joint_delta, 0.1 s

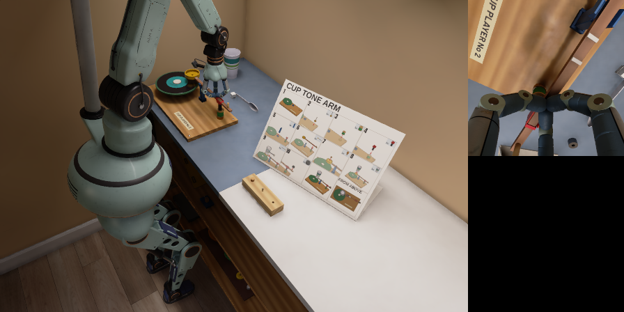R joints -17 14 126 -4 32 22, 346 113 926, 0 0 -100, 100 -1 0, 0, tips 0 -8 133, 7 4 133, -7 4 133. Torso joints 271. Base. Camera -255 -906 1716, 41 60 -69, 84 -54 3

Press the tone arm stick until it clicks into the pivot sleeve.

R500511501496488503499t500503498i497498498m504498497 B500500500
